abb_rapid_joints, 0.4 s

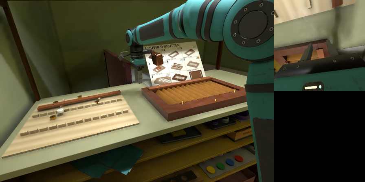R joints -24 13 84 0 83 97, 727 294 106, 0 0 -100, 96 29 0, 46. Base. Camera -43 322 346, 93 -2 -37, -4 -100 -7
MoveAbsJ [-23.9,12.8,83.7,-0.3,83.4,97.1], vmax, fine, tool0;
g_MoveTo 46.3;
Set_base [0.0,0.0,0.0];

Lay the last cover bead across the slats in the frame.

MoveAbsJ [-32.2,17.8,76.7,-0.3,85.4,104.7], vmax, fine, tool0;
